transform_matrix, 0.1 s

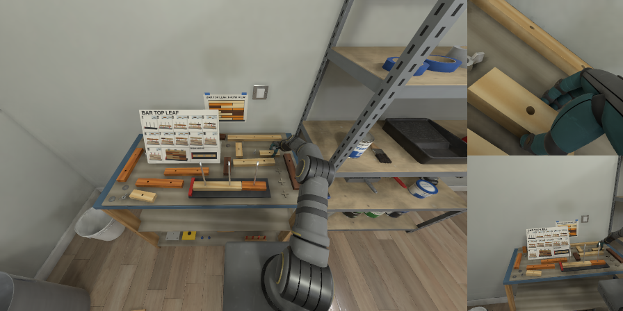R 680 -75 28, -1 23 -97, 100 2 0, 35, tips 13 16 105, 18 63 105, 4 63 105. Base. Head 0 47. Camera 20 158 713, 68 0 -73, 0 -100 0
matrix: -0.017 1.000 -0.007 0.680 0.973 0.018 0.230 -0.075 0.230 -0.003 -0.973 0.028; gripper: 0.035; thumb: 0.013 0.016 0.105; index: 0.018 0.063 0.105; middle: 0.004 0.063 0.105
base: 0.000 0.000 0.000
head: 0.000 0.819

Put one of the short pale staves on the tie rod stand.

matrix: -0.017 1.000 -0.006 0.680 0.973 0.018 0.230 -0.075 0.230 -0.002 -0.973 0.036; gripper: 0.020; thumb: 0.015 0.038 0.099; index: 0.018 0.047 0.101; middle: 0.004 0.054 0.103
